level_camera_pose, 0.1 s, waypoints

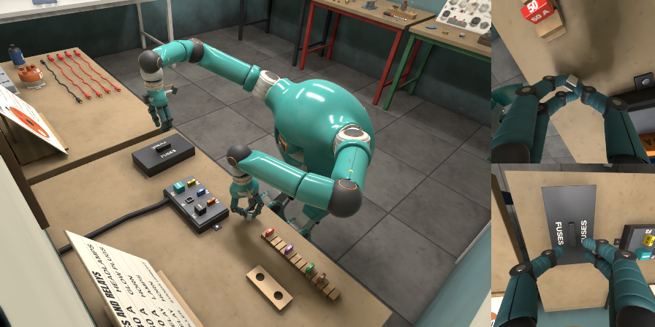R -266 690 995, 5 100 -6, 70 -8 -71, 27, tips 0 -23 146, 12 22 147, -12 22 147. L 56 813 704, 17 99 -4, -95 15 -27, 0, tips 0 8 143, 12 -15 146, -12 3 141. Base. Camera 1641, 4 65 76, 100 -6 0
R433672499505600494570492429027t500500500i500500500m500500500 L514703426517599496405515473000t500500500i500500500m500500500 B500500500

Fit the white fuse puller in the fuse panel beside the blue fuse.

L514702426517599496405515472000t500486493i500520491m500506497 B500501500
